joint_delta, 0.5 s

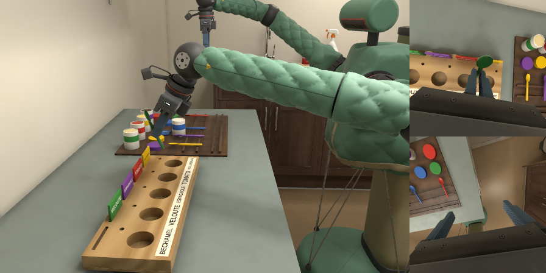R joints 133 46 -109 102 -60 97 -127, 703 -231 294, 0 0 -100, 0 -100 0, 110. L joints 125 75 -113 103 92 -71 21, 781 545 146, 47 -9 -88, -13 -99 3, 7. Torso joints 476. Base. Camera 595 1368 429, 7 -94 -34, -100 -7 -1

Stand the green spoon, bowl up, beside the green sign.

R499500500500500500499500 L440591532459471664366493 B500500500
